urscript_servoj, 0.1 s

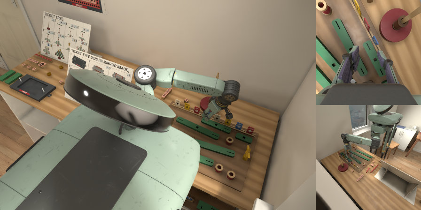R joints -37 108 84 115 85 101 42, 672 -104 96, 19 27 -94, 87 -49 4, 50. Torso joints 576. Base. Camera -133 -242 986, 60 33 -73, 48 -88 0
servoj([-0.6406, 1.8876, 1.4664, 1.9992, 1.4898, 1.7617, 0.7251])
rq_move(148)
set_torso([0.576])
set_base([0.000, 0.000, 0.0000])

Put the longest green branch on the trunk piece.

servoj([-0.6565, 1.8721, 1.4345, 2.0401, 1.4016, 1.7575, 0.5377])
